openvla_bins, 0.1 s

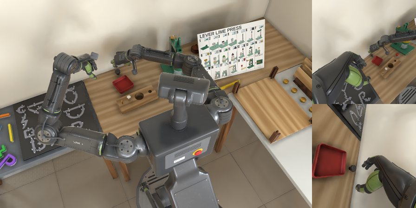R -201 -235 1615, 1 10 100, -100 3 1, 61, tips 15 9 125, 23 85 126, 6 84 125, -10 40 66, -21 39 59. L -272 -138 1183, 28 50 82, 15 82 -55, 35, tips 16 -21 125, 21 -72 125, 5 -72 125, -13 -72 122, -27 -75 109. Base. Camera 1309, -3 -56 -83

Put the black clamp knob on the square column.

120 134 134 130 126 125 163 128 128 128 128 128 128 128 128 128 128 128 128 128 128 128 128 128 128 128 128 128 95 128 128 128 128 128 128 128 128 128 128 128 128 128 128 128 128 128 128
